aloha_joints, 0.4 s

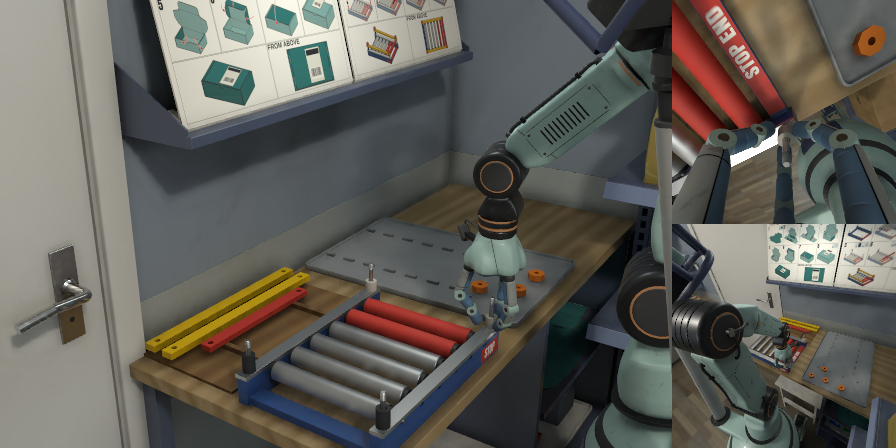R joints -1 -21 145 -2 45 163, 210 -2 919, 1 -2 -100, -95 -33 0, 24, tips 0 -20 147, 17 10 146, -17 10 146. Torso joints 166. Base. Camera -49 1118 1527, 40 -84 -37, -90 -43 -1
[-0.012, -0.366, 2.523, -0.031, 0.782, 2.843, 0.17, 0.000, -0.020, 0.147, 0.017, 0.010, 0.146, -0.017, 0.010, 0.146, 0.166, 0.000, 0.000, 0.000]

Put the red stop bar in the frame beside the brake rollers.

[-0.042, -0.435, 2.421, -0.056, 0.967, 2.676, 0.28, 0.000, -0.028, 0.147, 0.024, 0.013, 0.146, -0.023, 0.014, 0.146, 0.166, 0.000, 0.000, 0.000]
